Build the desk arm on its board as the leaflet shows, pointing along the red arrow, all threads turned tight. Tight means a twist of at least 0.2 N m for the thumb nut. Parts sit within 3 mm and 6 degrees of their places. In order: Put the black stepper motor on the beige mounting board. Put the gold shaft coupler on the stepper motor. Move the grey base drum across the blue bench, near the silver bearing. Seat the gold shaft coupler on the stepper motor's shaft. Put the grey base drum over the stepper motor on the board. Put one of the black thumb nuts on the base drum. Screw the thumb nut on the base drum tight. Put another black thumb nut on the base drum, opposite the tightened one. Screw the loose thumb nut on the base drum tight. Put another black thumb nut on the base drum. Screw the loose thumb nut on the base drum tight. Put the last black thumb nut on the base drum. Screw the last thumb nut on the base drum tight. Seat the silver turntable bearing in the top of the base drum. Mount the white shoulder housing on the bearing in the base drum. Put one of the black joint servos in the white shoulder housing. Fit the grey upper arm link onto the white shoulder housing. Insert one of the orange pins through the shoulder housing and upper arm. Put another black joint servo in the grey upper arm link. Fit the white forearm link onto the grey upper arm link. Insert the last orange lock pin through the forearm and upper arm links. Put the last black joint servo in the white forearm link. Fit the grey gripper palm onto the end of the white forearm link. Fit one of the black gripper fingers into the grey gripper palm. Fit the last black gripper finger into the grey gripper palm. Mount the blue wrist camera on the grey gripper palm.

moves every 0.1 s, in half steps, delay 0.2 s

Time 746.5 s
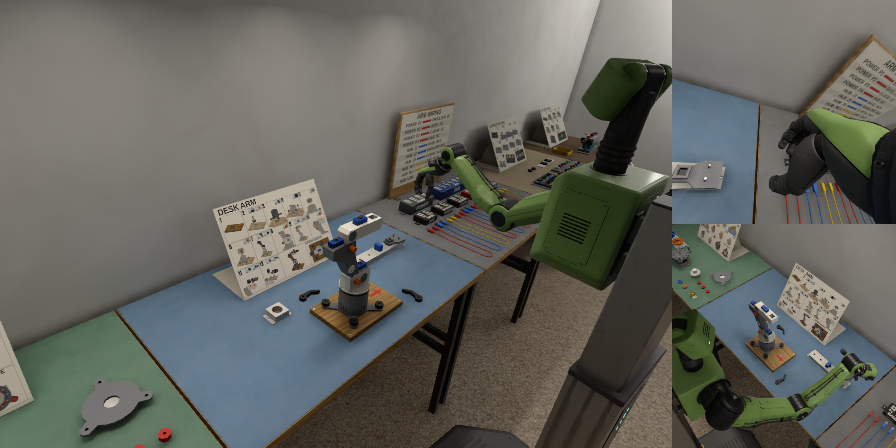C528 R589655616495600497464501593042t515518624i524575625m506575625r490540566e640637542

R425560451502470498500
R427558449502472500500
R431554447502474500500
R441546452502476500500
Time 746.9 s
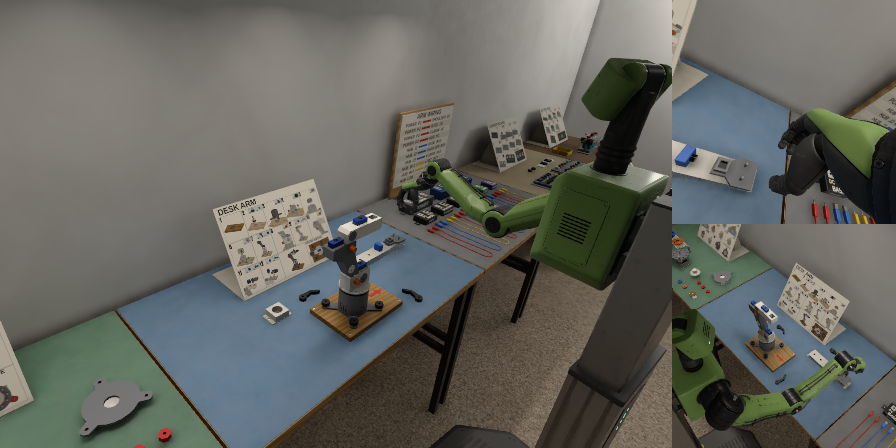C528 R573668607498600497444501583042t515518624i524575625m506575625r490540566e633639535

R455534459502480500500
R474518476
R491506489
R498500498
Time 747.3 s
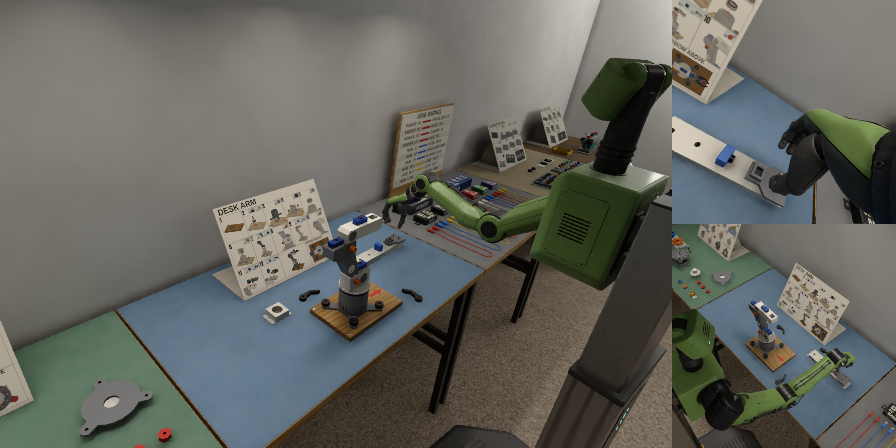C528 R561678598499600498431501572042t515518624i524575625m506575625r490540566e628641529

hold
hold
hold
hold
R500524500502500500500
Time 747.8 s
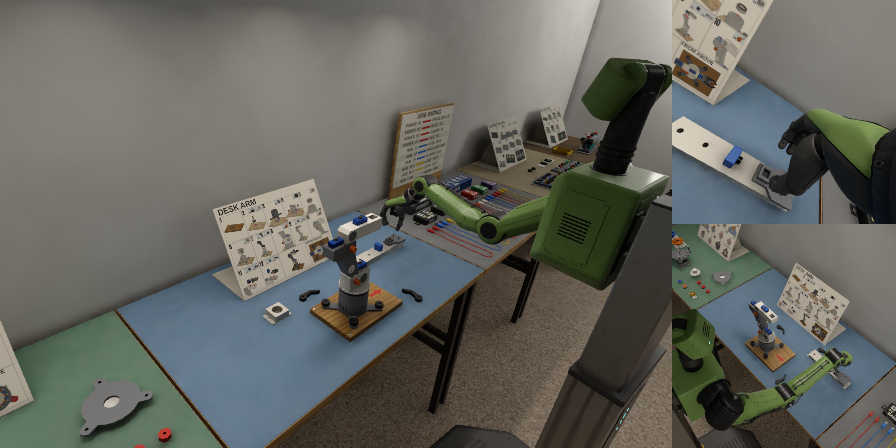C528 R560679597498600498430500571042t515518624i524575625m506575625r490540566e628641528

R500548500
R500562500
R500556502
R500546500
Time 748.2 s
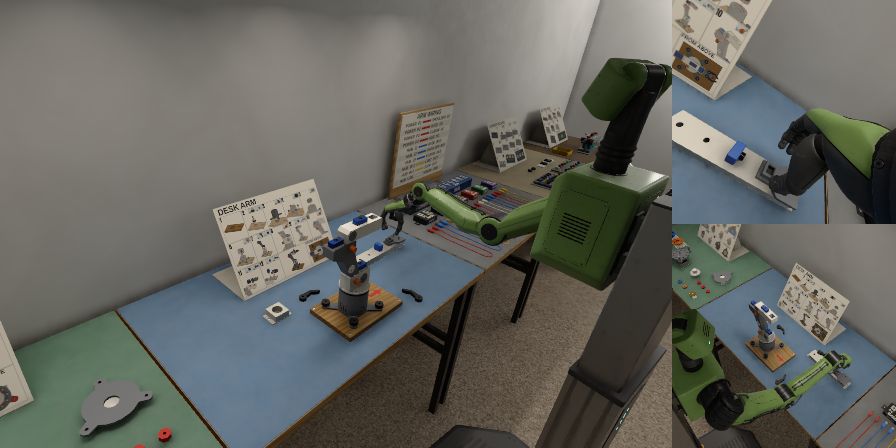C528 R560685597498600499430500571042t515518624i524575625m506575625r490540566e628642528

R500532498
R500516500
hold
hold
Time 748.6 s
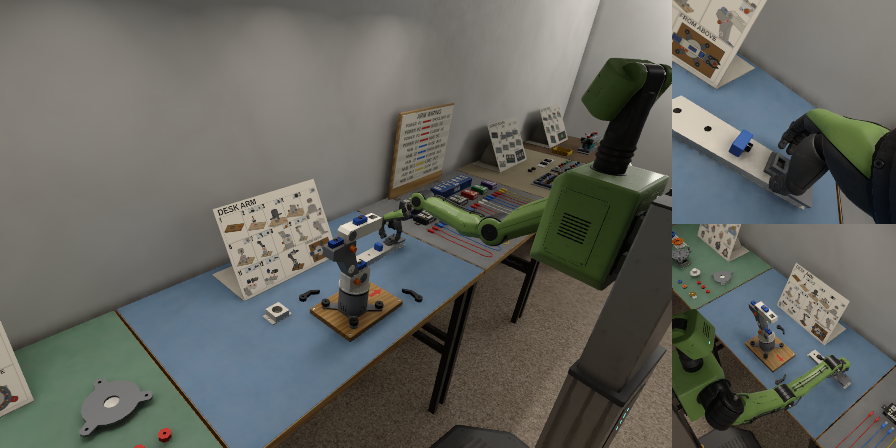C528 R560693597498600499430500571042t515518624i524575625m506575625r490540566e629642528

R500498500
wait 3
Rt500506500i500496500m500495500
hold
Ri500496500m500495500
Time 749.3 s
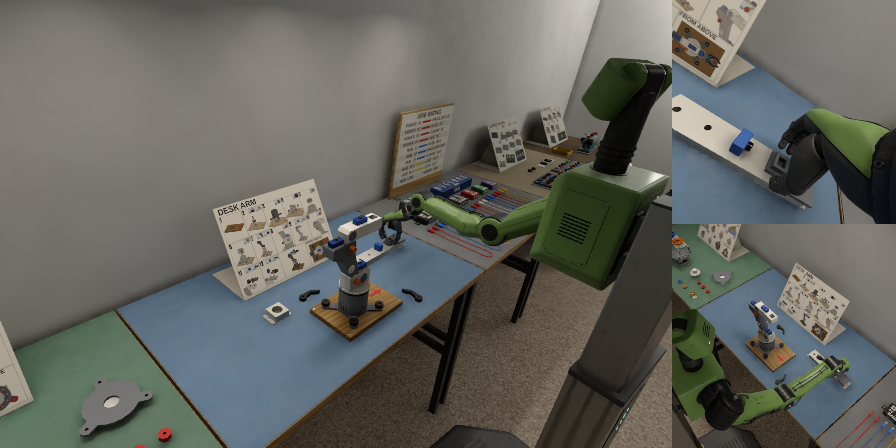C528 R560694597498600499430500571042t515518624i524575625m506575625r490540566e629642528

Rt500505500i500496500m500495500
Rt500504500i500496500m500495500
Rt500504500i500496500m500495500
Rt500504500i500496500m500495500
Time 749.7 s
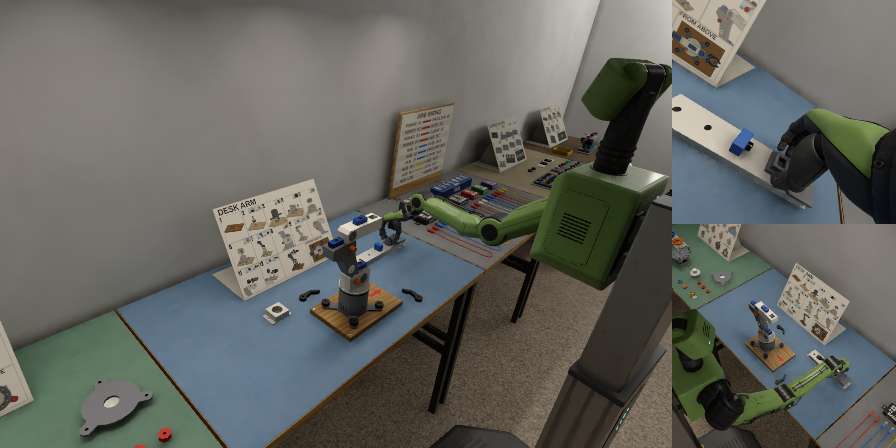C528 R560694597498600499430500571032t515524624i523571625m506570625r490540566e629642528

Rt500505500i500496500m500495500
Rt499500500i500496500m501500500
Ri500496500
Ri500495500m500500499
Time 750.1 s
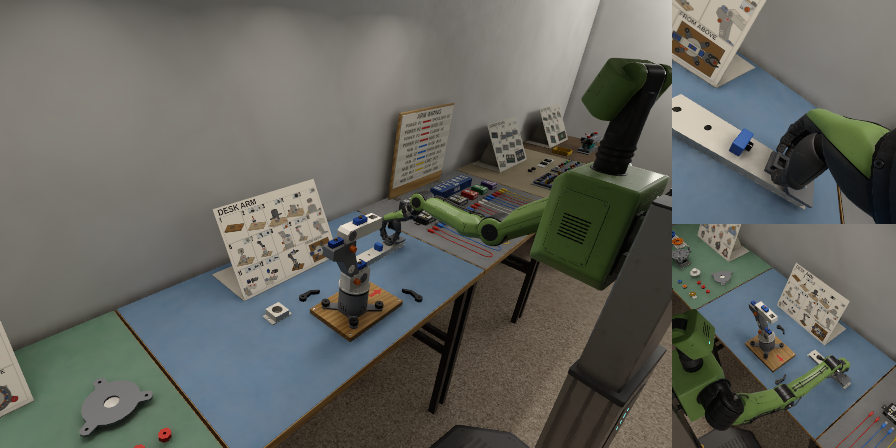C528 R560694597498600499430500571022t515528625i523566625m506565626r490540566e629642528

Rt501509498i500498500m500496499
Rt502519495i499495498m499491497r500500497
Rt503527491i498491496m499488495
Rt502527490i498488495m499486494r500500497
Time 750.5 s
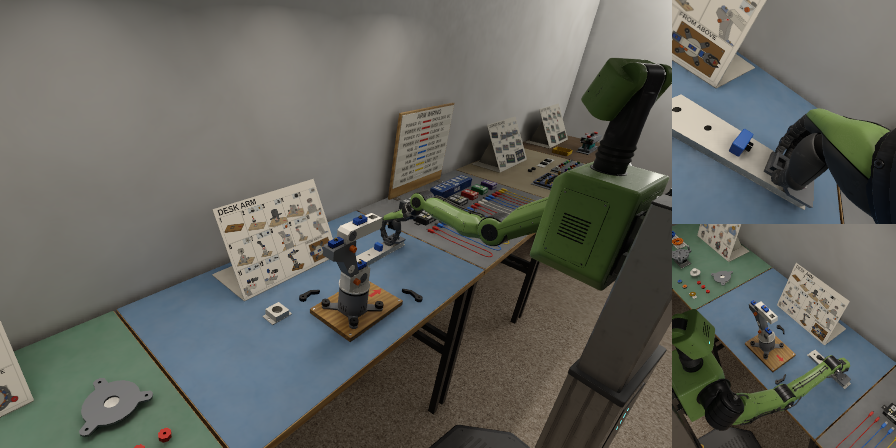C528 R560693597498600499430500571022t515527625i524563626m506564625r490540566e629642528

Rm499485494r500500497
Rt503525491r500500497
hold
Rm500485493r500500497
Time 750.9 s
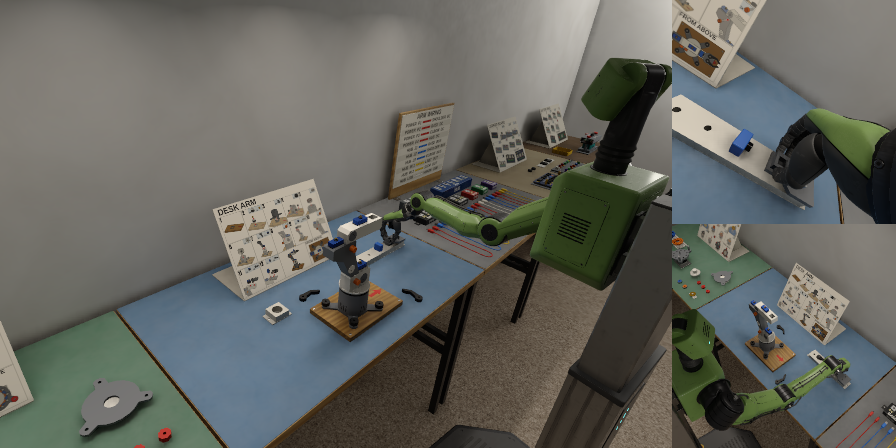C528 R560693597498600499430499571019t515530624i523563625m506565626r490540563e629642528

hold
hold
R500494498r500501498e500492500
R500480498e500480500
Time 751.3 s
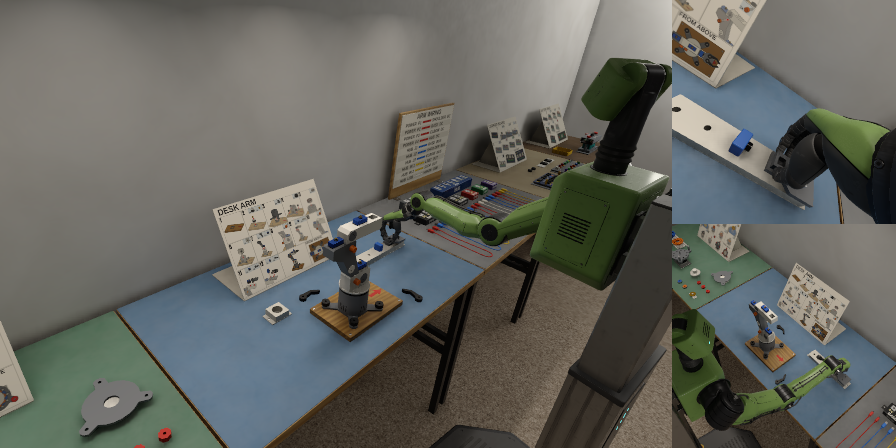C528 R560693597498600499430499571019t515530624i523563625m507565626r490540559e629642528

R500464498e500464500
R500450498t502525491r500501499e500456500
R498440498e500454500
R498446500e500456500
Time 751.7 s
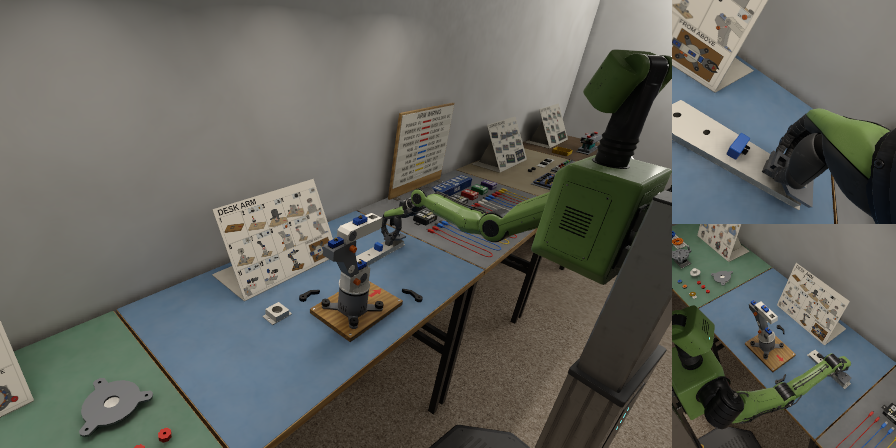C528 R560689597498600499430500571018t516530624i524563625m507563625r490541557e629639528

R500454502e500456500
R500456500e500456500
R500454500e500456500
R500456500e500456500
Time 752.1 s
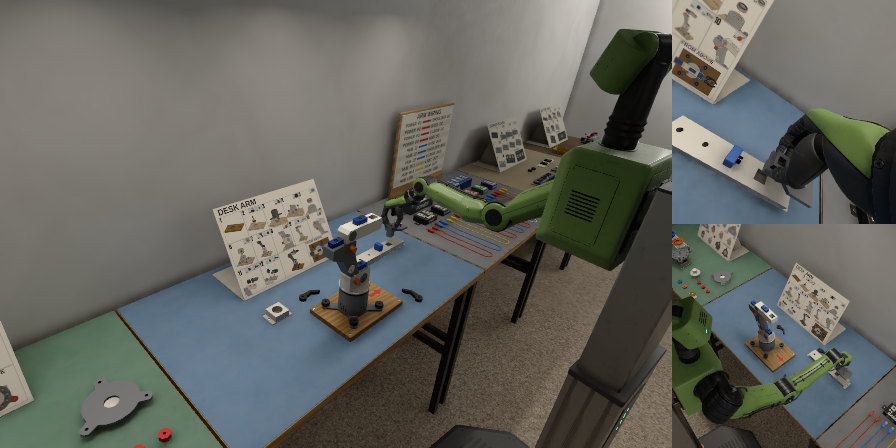C528 R560678597498600499430500571018t515530624i523563625m507563625r490542556e629630528

R500458500e500456500
R500458500e500456500
R500458500e500456500
R500460500e500456500
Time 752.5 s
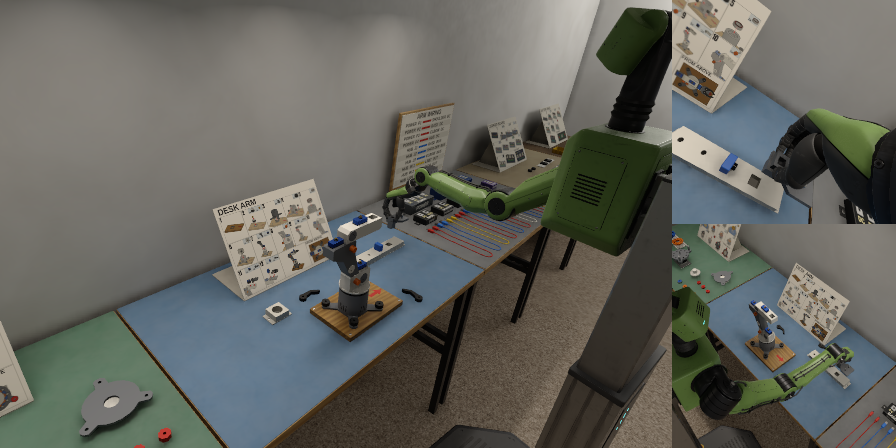C528 R560669597498600499430500571018t515530624i523563625m507563625r490542556e629620528

R500466500e500456500
R500480500e500470500
R500494500
hold
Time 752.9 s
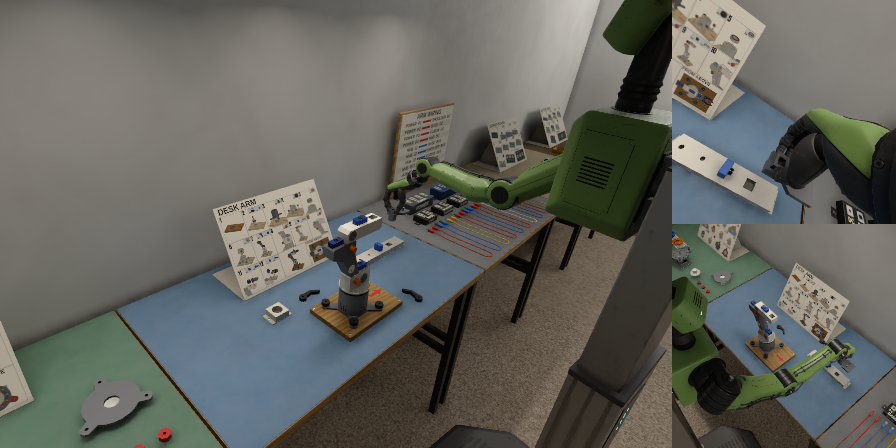C528 R560662597498600499430500571018t515530624i523563625m507563625r490542556e629611528

hold
hold
R502494498
R509476489
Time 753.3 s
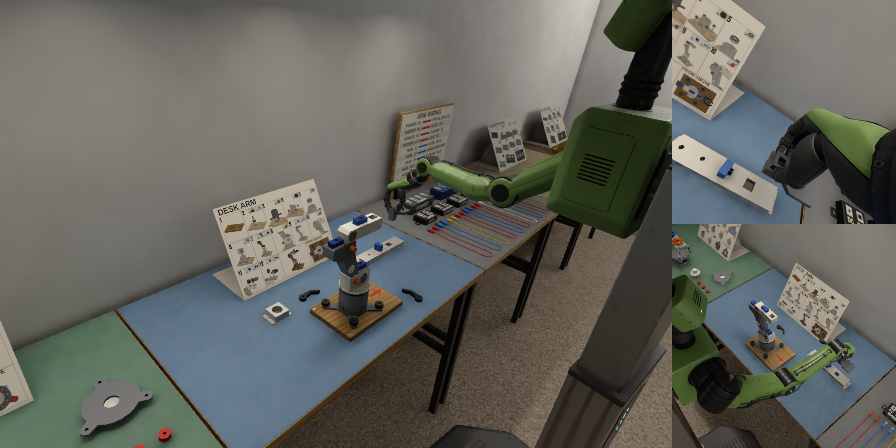C528 R560661597498600499430500571018t515530624i523563625m507563625r490542556e629610528

R517454479
R532434466
R543424455500500500500
R554424446
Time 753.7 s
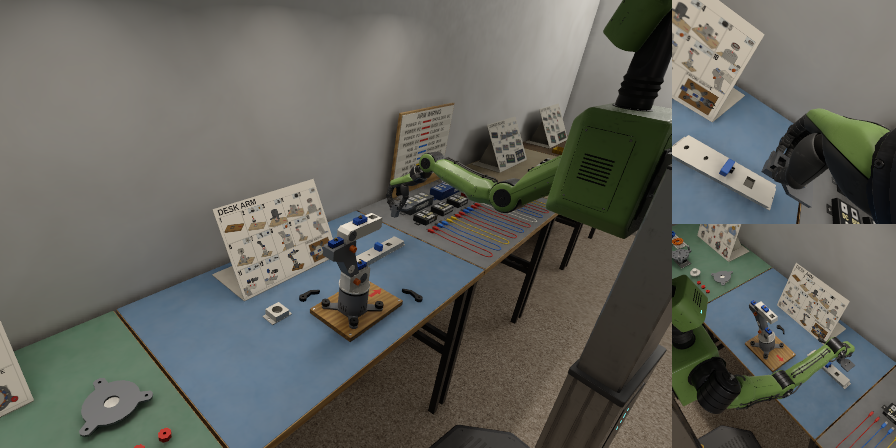C528 R562655594498600499430499571018t515530624i523563625m507563625r490542556e630613525

R556430444498500500500
R550444447
R541458457
R524476474
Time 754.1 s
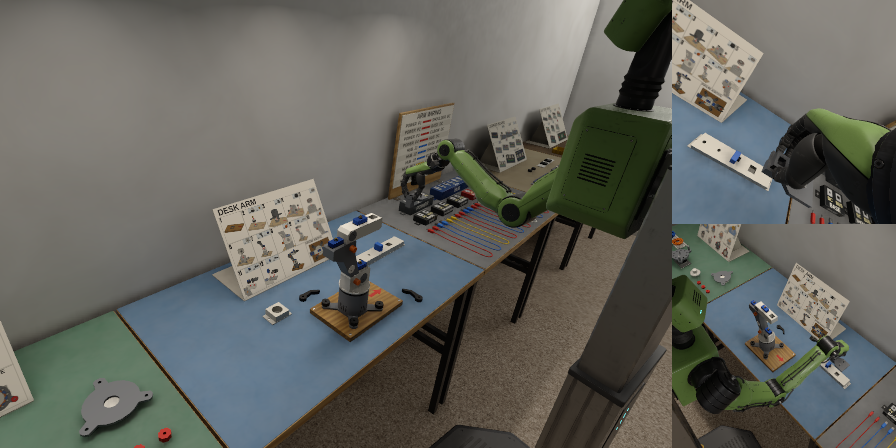C528 R573640584497600499430499571018t515530624i523563625m507563625r490542556e635621518

hold
R500500498
hold
B499500501
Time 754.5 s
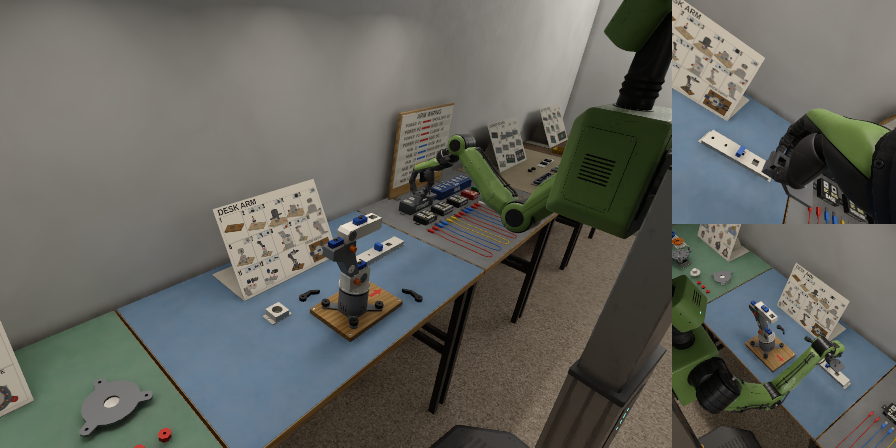C528 R577636579497600498430499571018t515530624i523563625m507563625r490542556e637623515

B493500507
B480500519
R500498496 B465499533
B452498545
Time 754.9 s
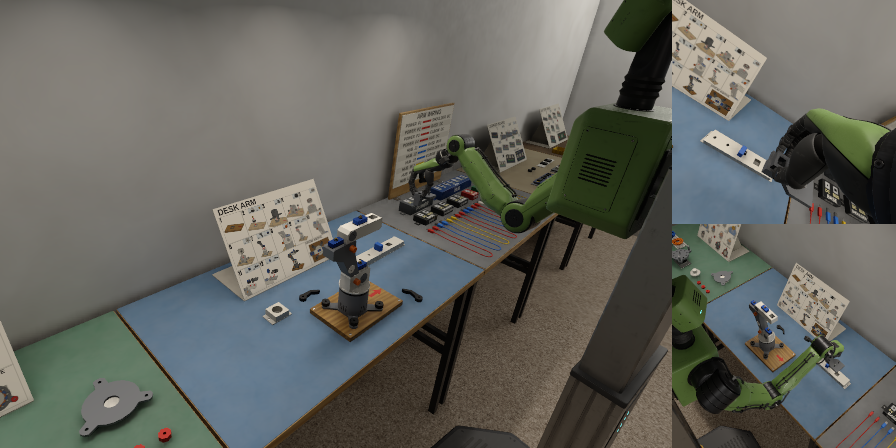C528 R576636577498600498429500570018t515530624i523563625m507563625r490542556e637623514

R503492490502498500500 B443497554
B437497558
B436497560
B438497558
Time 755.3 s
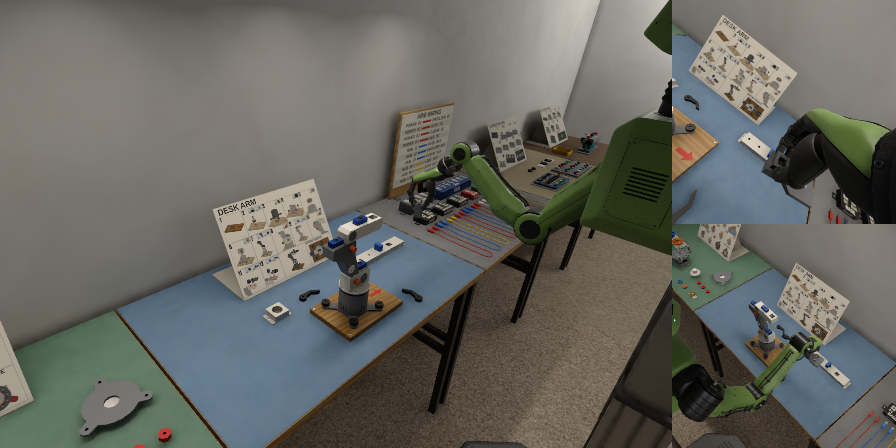C528 R572636550498600498419500559018t515530624i523563625m507563625r490542556e640623499

B445497553
B455498542
R498502502 B468499530
B483500515
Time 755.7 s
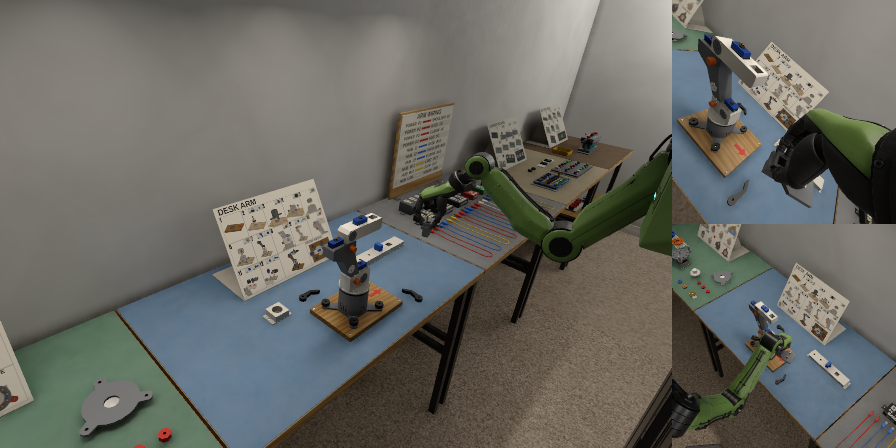C528 R573636518498600498411499546018t515530624i523563625m507563625r490542556e648623478

R497504508 B495500509
B503500514
R496502502 B507500529
R496500496 B511500545
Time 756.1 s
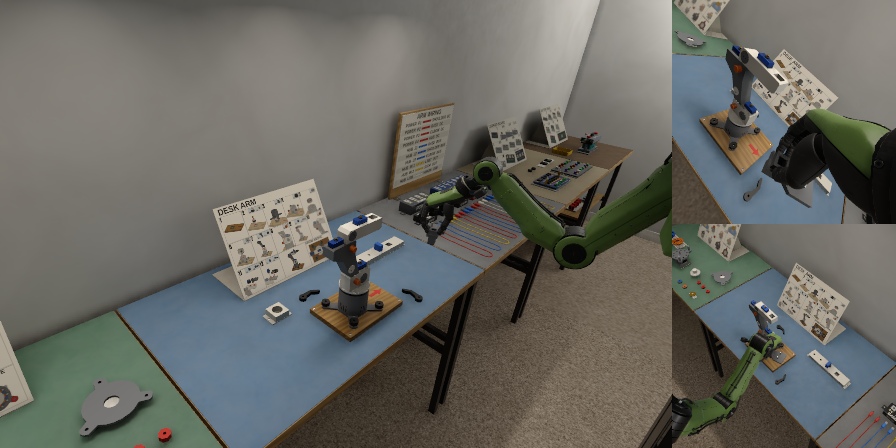C528 R574636510498600498409499542018t515530624i523563625m507563625r490542556e652623471

B513500558
R496500498 B515501567
B516501574
R498500500 B518501578
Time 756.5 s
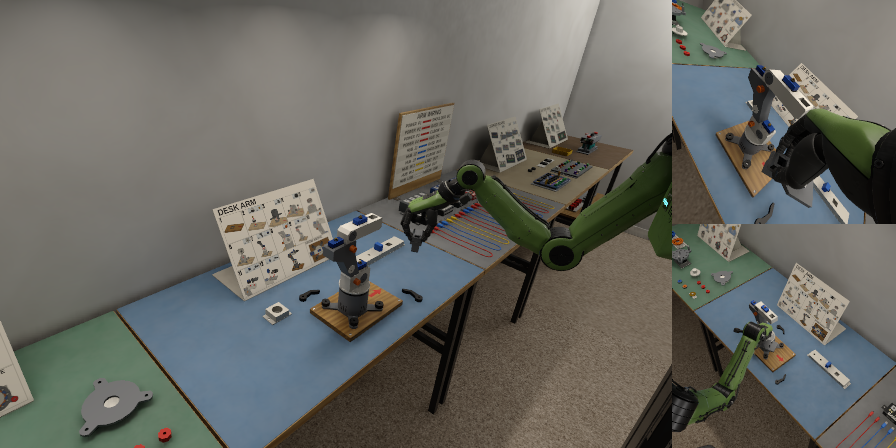C528 R557636496499600497405500530018t515530624i523563625m507563625r490542556e642623468

B518501579
B518501579
B516501575
B515501567
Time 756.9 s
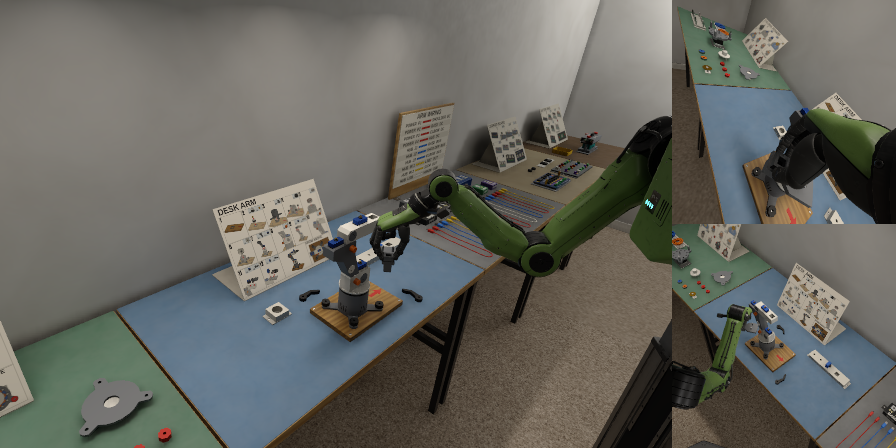C528 R534636469499600497400500508018t515530624i523563625m507563625r490542556e624623460

B513501557
B510501544
B507500530
R504498502 B503500515
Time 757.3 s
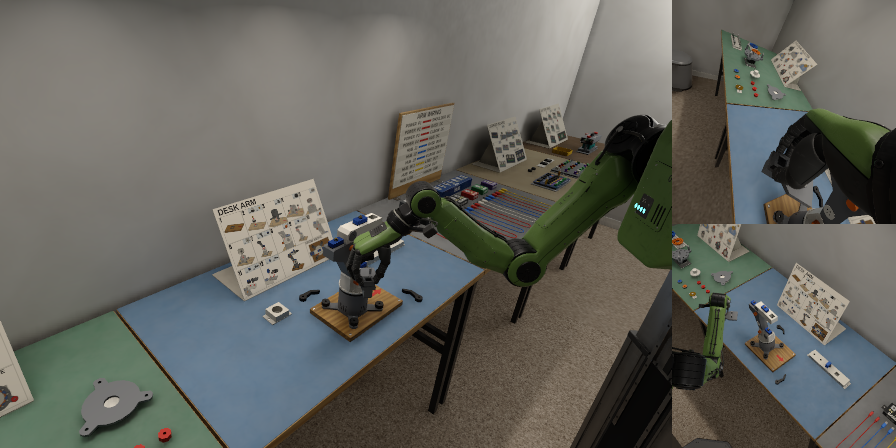C528 R520636443500600497401500490018t515530624i523563625m507563625r490542556e609623449

R504498504
hold
hold
hold
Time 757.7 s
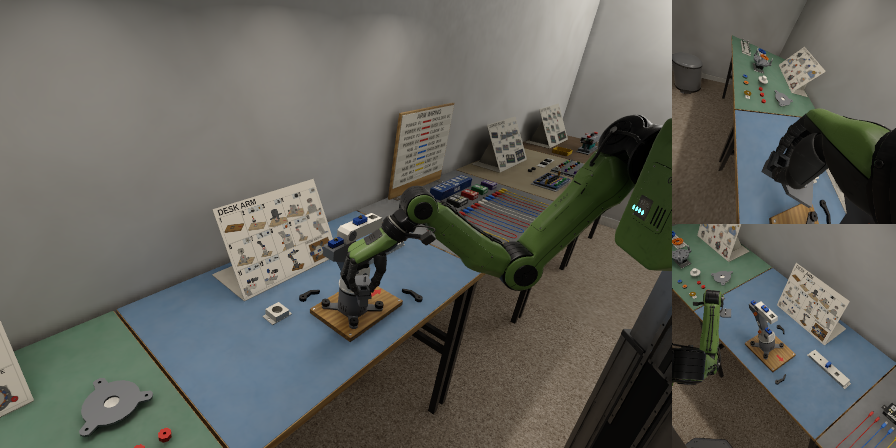C528 R518636437500600497401500486018t515530624i523563625m507563625r490542556e606623446

hold
R491480521500508502500
R483460545502514504500
R475440566502520506500
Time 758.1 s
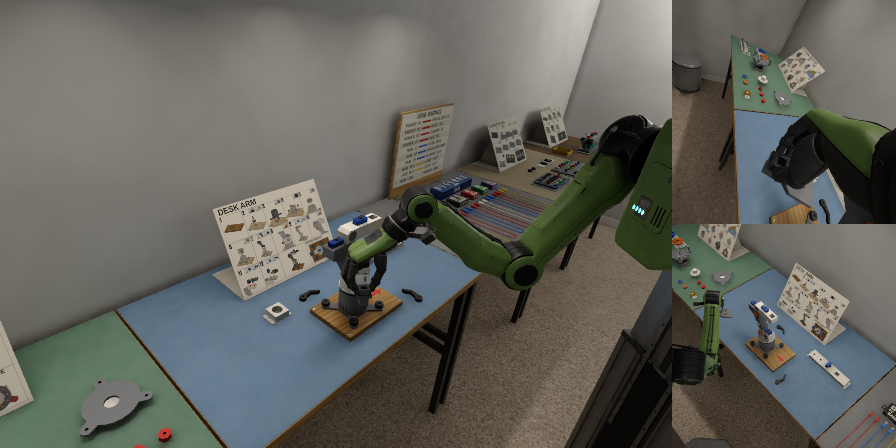C528 R518636437500600497401500486018t515530624i523563625m507563625r490542556e606623446

R475436574501524508500
R479432579501526508500
R487432579501526508500
R492432582501528508500
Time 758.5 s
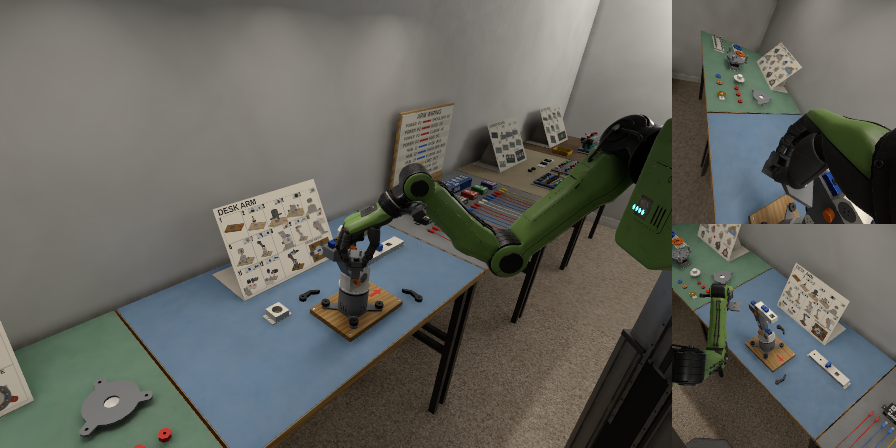C528 R514624451495600499400495502018t515530624i523563625m507563625r490542556e600620454

R498434584502528506500
R506442589502528504500
R516446591504528502500
R528458594504530498500
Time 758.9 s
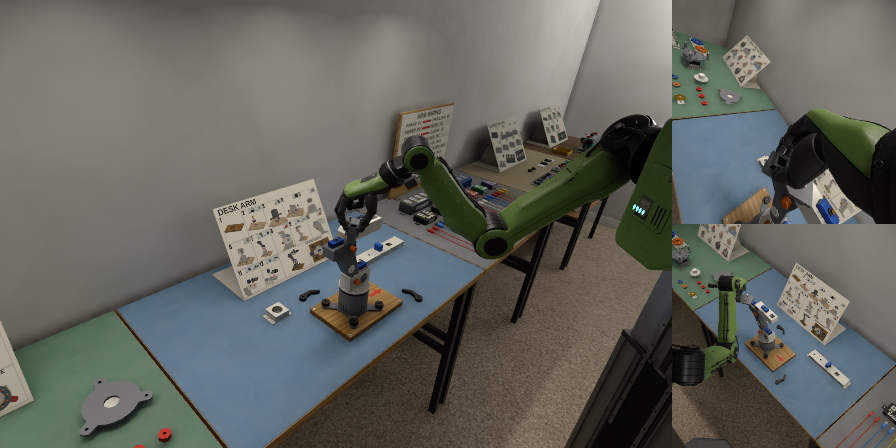C528 R512612465490600500402491519018t515530624i523563625m507563625r490542556e595615465

R538470595504530496500
R542484593504532494500
R544494591503534492500
R538508583499536490500
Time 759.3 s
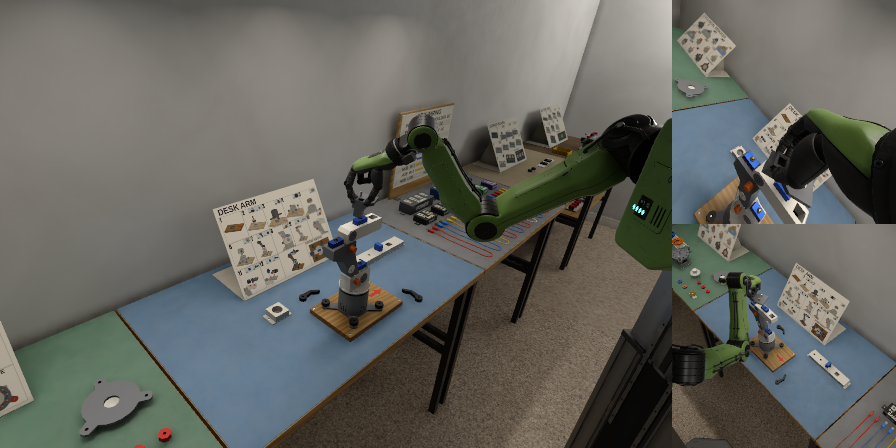C528 R518603486492599506409490541018t515530624i523563625m507563625r490542556e594610478

R531520574497536490500
R526532566495536492500
R522540558494532494500
R516544537496522496500
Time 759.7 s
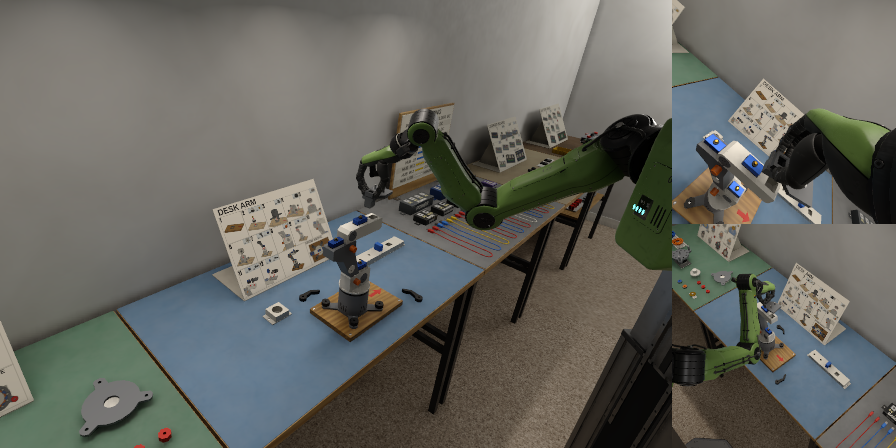C528 R526605502499600505422496562018t515530624i523563625m507563625r490542556e598608489

R509542517
R504526504
R502510500
R500500500500500500500t503525491m498485493r500501499
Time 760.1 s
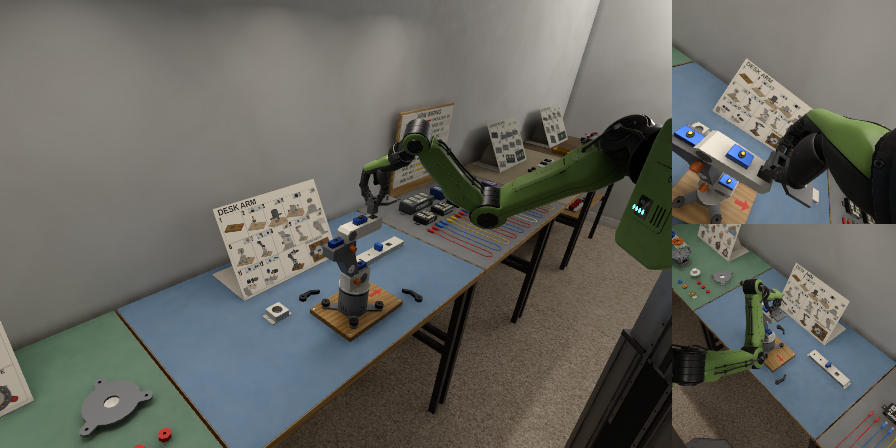C528 R528614508502600502431500572018t515530624i523563625m507563625r490542556e603609494

hold
hold
Rm500487494
hold
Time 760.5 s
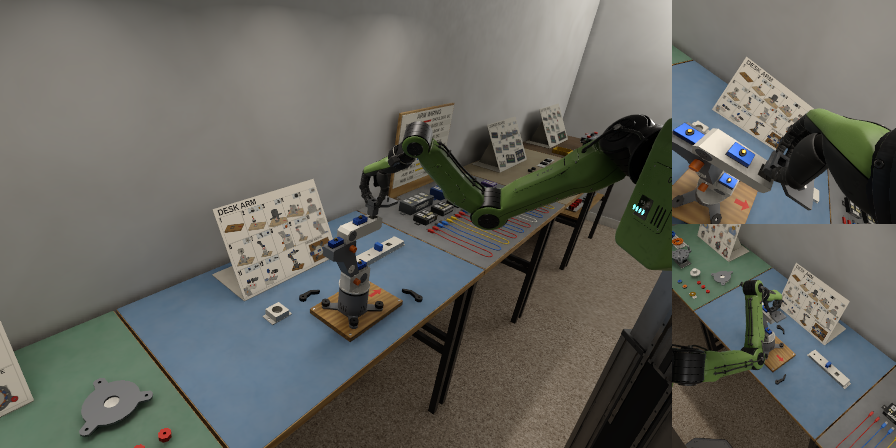C528 R528614509503600503431500572018t516530624i523563625m505562624r490543556e603610494

hold
R502498494502496502500
R503498490504494504500
hold
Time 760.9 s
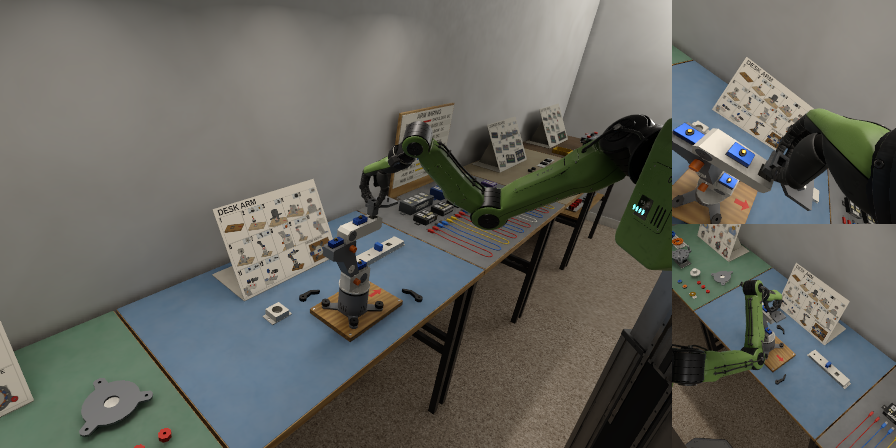C528 R528614509502600503431500572018t516530624i523563625m506562624r490543555e603610494

Rt501525491
hold
hold
hold
hold
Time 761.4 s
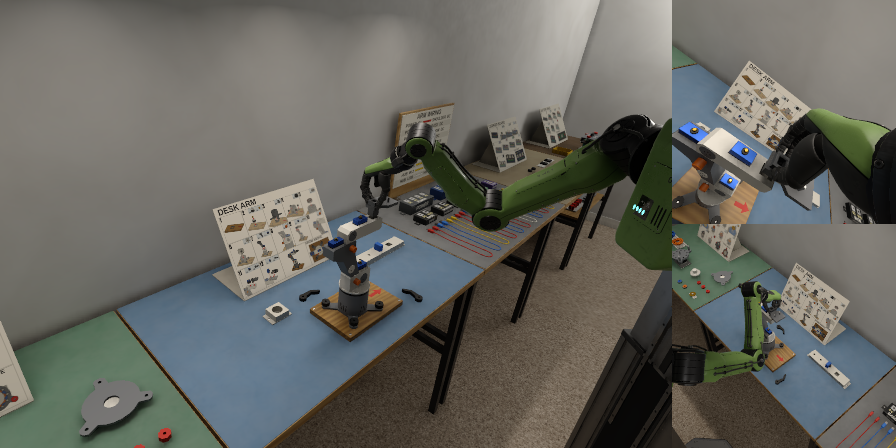C528 R529614507500600504429497570018t516530624i523563625m506562624r490543555e605611494

hold
R500500498
R500504498500498498500t500525491
R500506500
R500508500
R500506500
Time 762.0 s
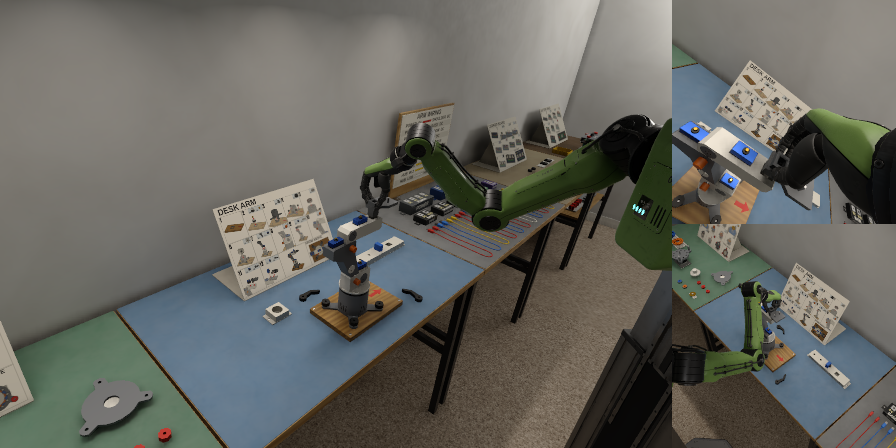C528 R529615507501600504428498570018t516530624i523563625m506563624r490543555e605611494

R500506500
R500506500
R500506500
R500508500
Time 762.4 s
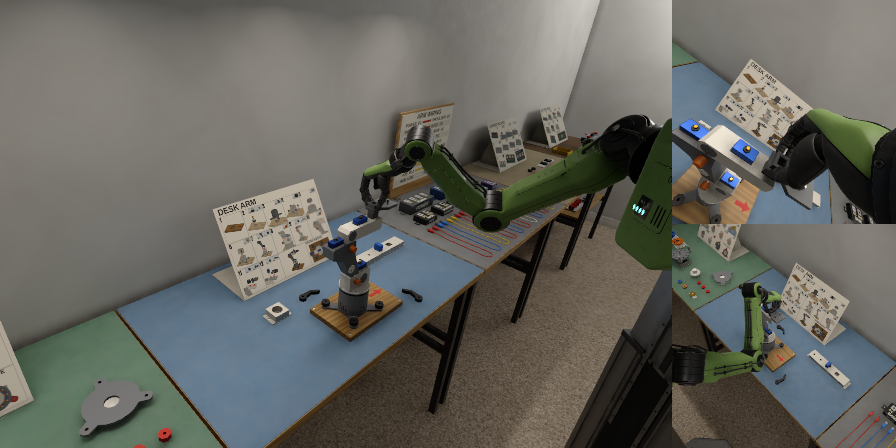C528 R529616507501600504428498570018t516530624i523563625m506563625r490543555e605612494

R502510500
R502512498
R500512498
R500512500
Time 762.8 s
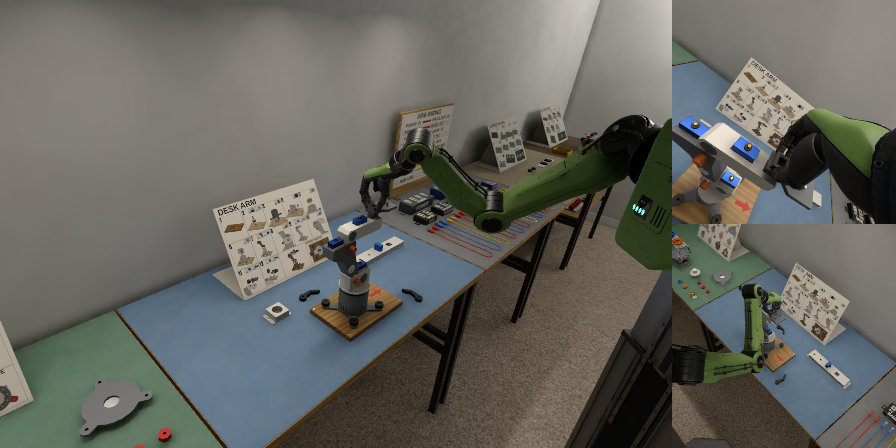C528 R529618508501600504428498570018t516530624i523563625m506563625r490543555e606612494

R500512500
R500510500
R500512500t499525491
R500510498
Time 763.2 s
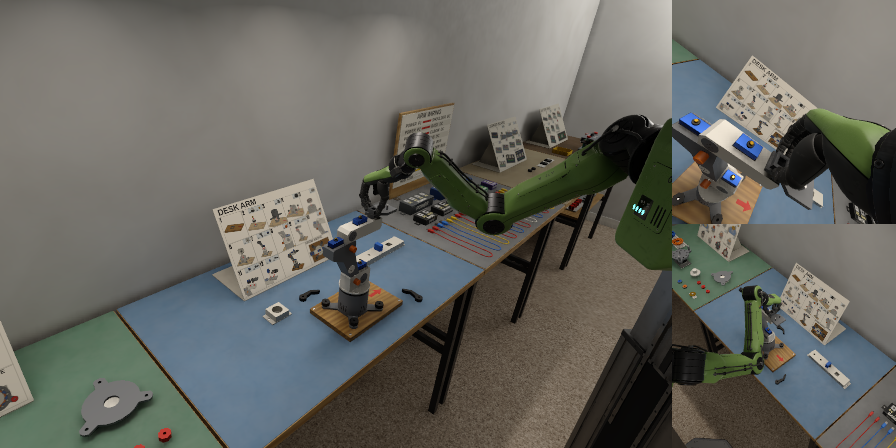C528 R529620508501600504428498570018t516530624i523563625m506563625r490543555e607613493

hold
hold
hold
hold
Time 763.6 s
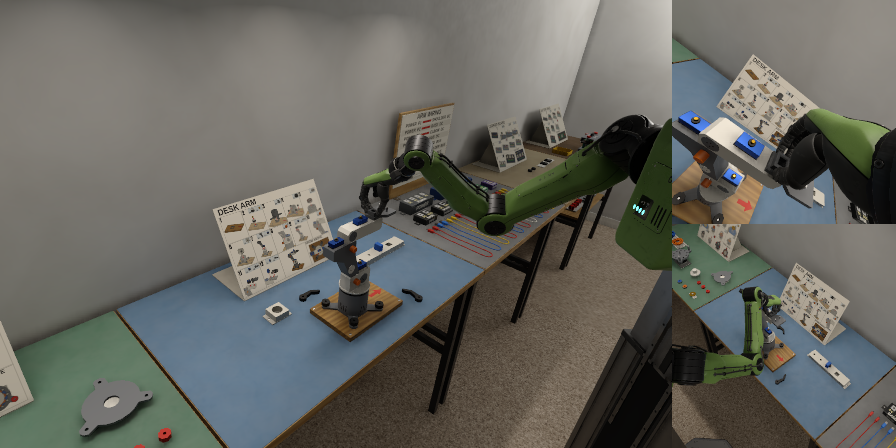C528 R529622507501600504428498570018t514530624i523563625m506563625r490543555e608614493

hold
Rt500513497i500494499m500493498
Rt501500500i500499500m500499500
Rt500499500i500502500m500501500
Rt500498500i500503500m500503500
Rt500497500i500504500m500504500
Rt500493499i500507500m500508500r500499502
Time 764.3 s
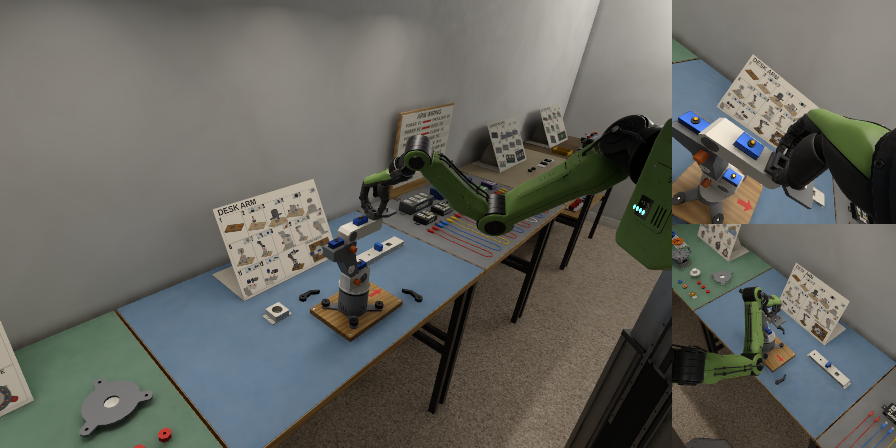C528 R529622507501600504428498570020t515528625i524563625m506563625r490543555e608614493

R500500500m500507500r500498506
Rt500496499r500498508
Rt500499500r500498506
Rr500499505
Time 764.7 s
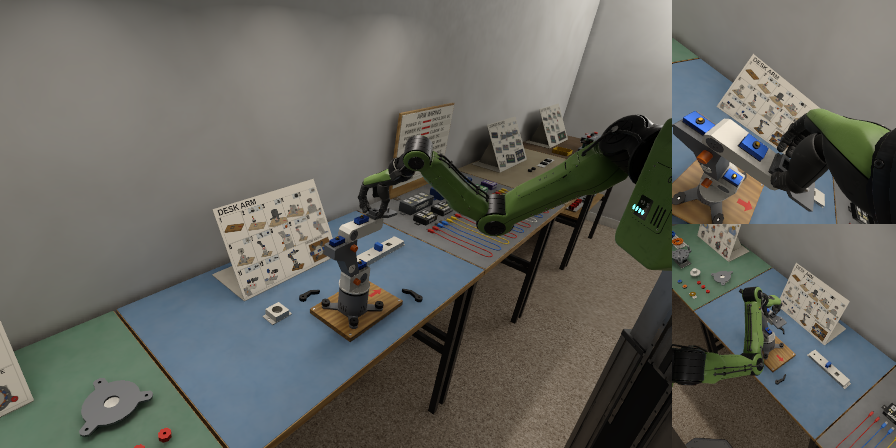C528 R529622507501600504428498570031t515523624i523569625m506569625r490543556e608614493

R500492500
R500480500
R500470500
R502468500500502500500
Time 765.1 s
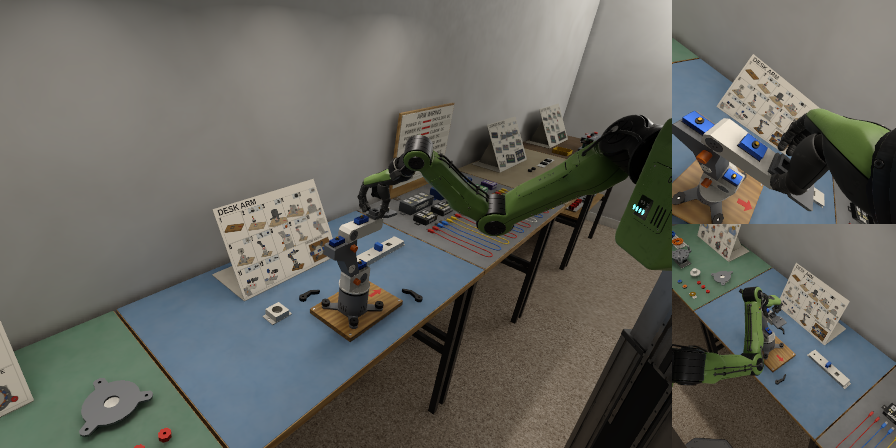C528 R529622508501600504428498570036t515521624i523572625m506573625r490540565e608614493

R502474500
hold
hold
R500500498
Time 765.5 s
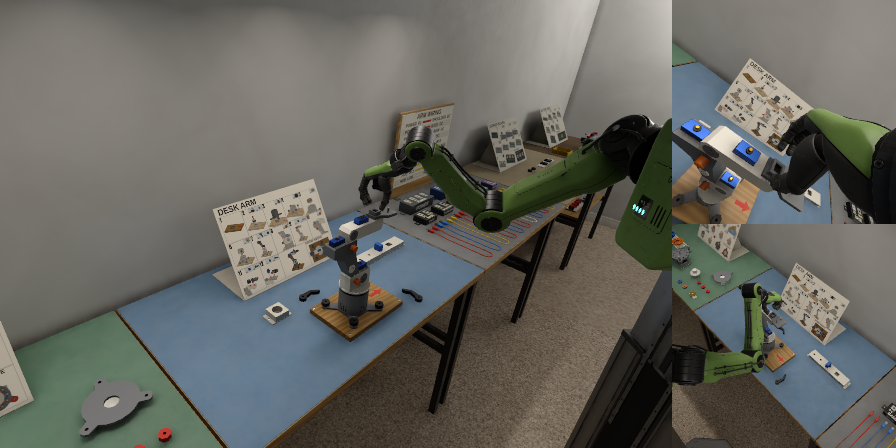C528 R529616508501600504429498570036t515521624i523572625m506573625r490540566e605612494

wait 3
Rt500497501i499505502m500496498
Rt500487502i497516502m499484488
Rt500476501i495527501m500472468
Rt501472498i493527497m500477458
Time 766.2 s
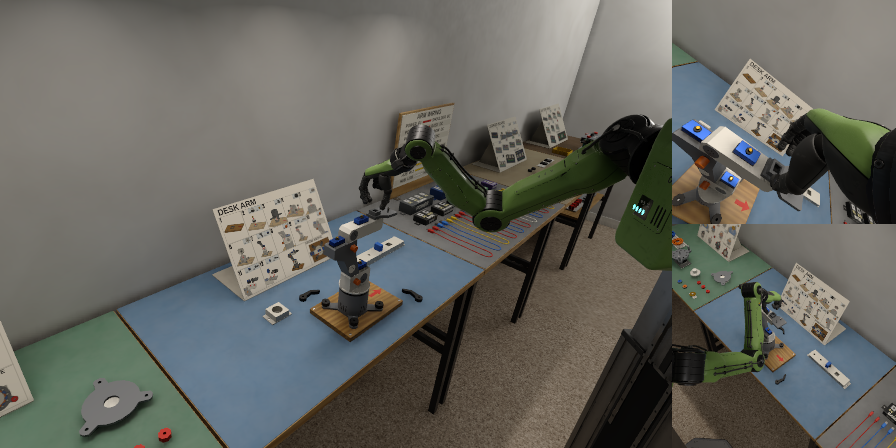C528 R529615507501600504429498570037t515520624i523573625m506572624r490540566e605612494

Rt501479497m501488464
Ri497507497
Rm501500492
hold
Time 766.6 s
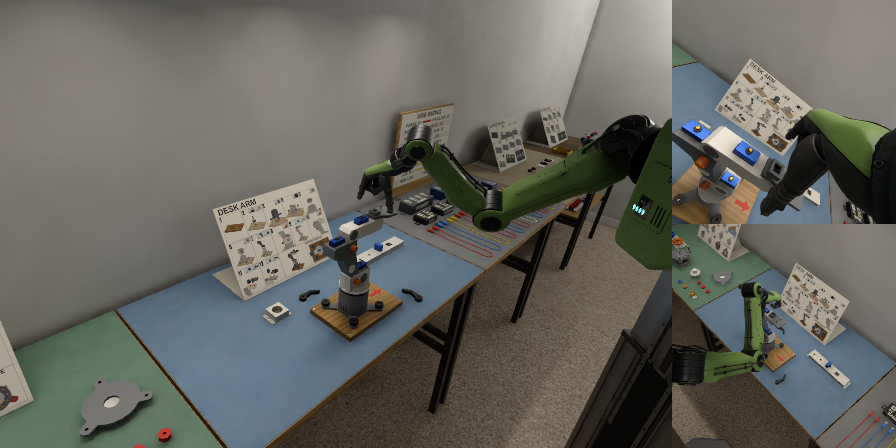C528 R529615507501600504429498570068t515490624i516602625m506544579r490540566e605612494

R502498498t499503501i499498500m500500499
R522486496504502504500t499504501
R547476489505502508500t500504501
R575480481509502513500t500503501i500504499
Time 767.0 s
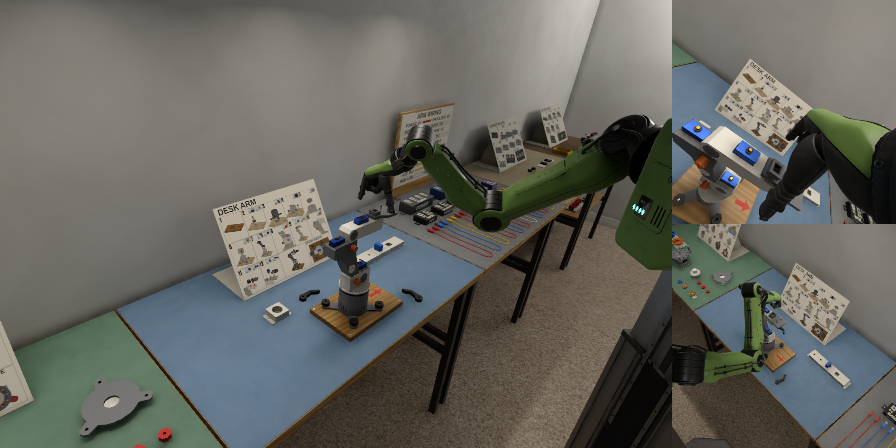C528 R529615507501600504429498570067t515489623i515599626m506544574r490540566e605612494

R594496472509500515500t500507502i500499500m500500499r500500499
R593530464507494511500t500501500i500504499m501500500r500500501
R579562461504488506500t500506501i500497501m500500499r500500499
R561588462500484500500t500512502i500490502m500500497r500500498
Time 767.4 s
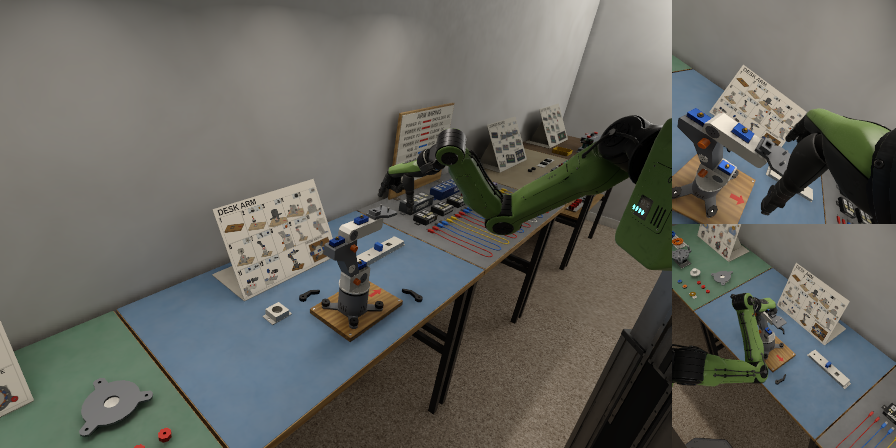C528 R545613503492599511430486570060t515495625i515597626m506544574r490540565e616616498

R548598469496484496500t500516502i500484503r500500497
R533606486494490494500i500489501m500500497r500500497
R520610505494496496500m500500497r500500497
R512612523494500496500t500502500m500500497r500500497
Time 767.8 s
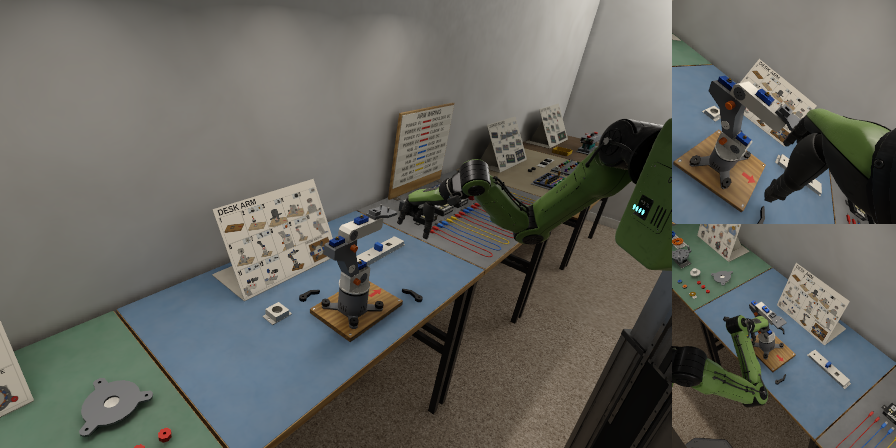C528 R557630497491599510423486563042t515508627i515586628m506544571r490540563e637623500

R510610533494502496500t500482497i500517497m500500504r500500504
R511606541496506494500t500482497
R515604547496508494500
R519600551496508496500
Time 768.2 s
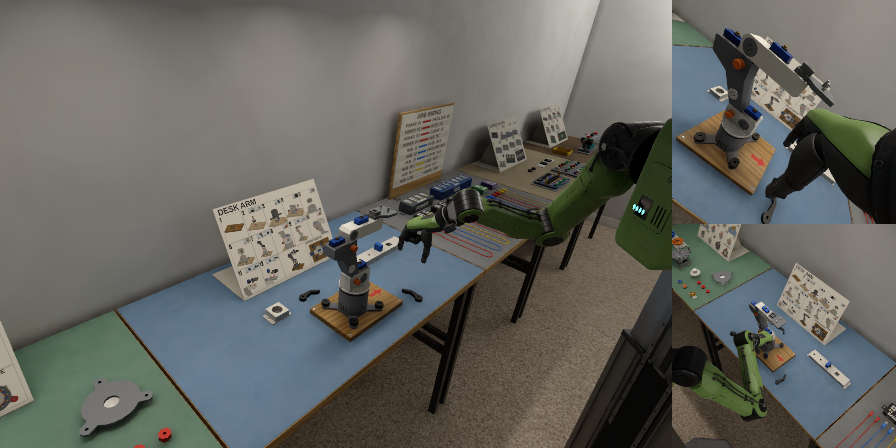C528 R560653502494600507423491564049t515504626i515592627m506543571r490540563e651625500

R524596556498508496500
R530590558498508496500
R534584558498508496500
R532570554500508498500
